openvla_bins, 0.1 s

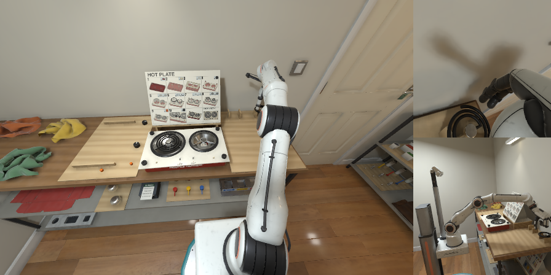R 390 -231 950, 1 70 71, 72 -50 48, 112, tips 22 0 176, 33 133 178, 9 134 178, -14 57 94, -30 56 84. Base. Head -5 45. Camera 621, 0 -71 -71

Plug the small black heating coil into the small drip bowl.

129 133 135 128 128 128 210 128 128 128 128 128 128 128 128 128 128 128 128 128 128 128 128 128 128 128 128
